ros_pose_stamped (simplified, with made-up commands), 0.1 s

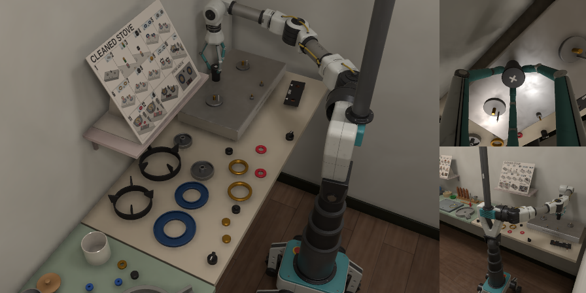R 649 -491 135, -2 -1 -100, -98 -17 2, 43, tips 0 -26 199, 24 14 199, -26 15 199. Base. Camera 27 1229 1434, 23 -67 -70, -94 -33 0
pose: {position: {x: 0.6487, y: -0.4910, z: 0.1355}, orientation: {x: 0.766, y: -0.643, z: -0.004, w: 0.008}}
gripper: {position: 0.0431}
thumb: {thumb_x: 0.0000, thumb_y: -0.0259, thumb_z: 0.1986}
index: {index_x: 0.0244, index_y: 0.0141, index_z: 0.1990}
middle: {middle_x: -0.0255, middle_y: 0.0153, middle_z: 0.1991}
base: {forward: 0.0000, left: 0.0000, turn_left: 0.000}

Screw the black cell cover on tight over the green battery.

pose: {position: {x: 0.6489, y: -0.4907, z: 0.1336}, orientation: {x: 0.766, y: -0.643, z: -0.003, w: 0.007}}
gripper: {position: 0.0287}
thumb: {thumb_x: 0.0000, thumb_y: -0.0084, thumb_z: 0.1943}
index: {index_x: 0.0009, index_y: 0.0007, index_z: 0.1910}
middle: {middle_x: 0.0000, middle_y: 0.0008, middle_z: 0.1910}
